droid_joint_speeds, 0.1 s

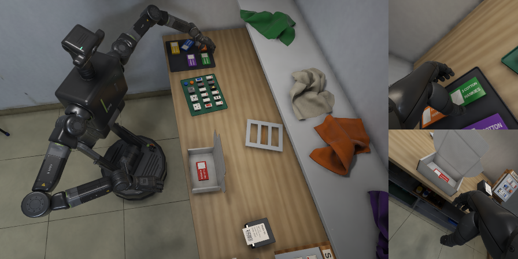R joints 35 82 -52 129 61 -44 22, 366 -278 973, 3 2 -100, 87 50 4, 79, tips 15 0 124, 21 94 126, 4 94 125, -13 94 122, -28 95 107. L joints 64 89 -104 60 125 -20 -17, 322 753 881, 0 0 -100, -87 -49 1, 78, tips 15 0 125, 21 -93 126, 3 -93 125, -13 -94 121, -27 -93 108. Torso joints 375. Base. Camera 649 -555 2234, -13 45 -88, 94 33 3

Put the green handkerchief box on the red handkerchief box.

[0.00, -0.01, 0.00, 0.00, 0.00, -0.01, 0.00, 0.18, 0.000, 0.000, 0.000, 0.000, 0.000, 0.000, 0.000, 0.000, 0.000, 0.000, 0.000, 0.000, 0.000, 0.000, 0.000, -0.35, -0.28, -0.11, -0.34, 1.09, 0.25, -0.85, 0.21, -0.001, -0.016, 0.000, 0.001, 0.014, 0.001, 0.010, 0.014, 0.000, 0.000, 0.000, 0.000, 0.000, 0.000, 0.000, 0.000, 0.000, 0.000, 0.00]
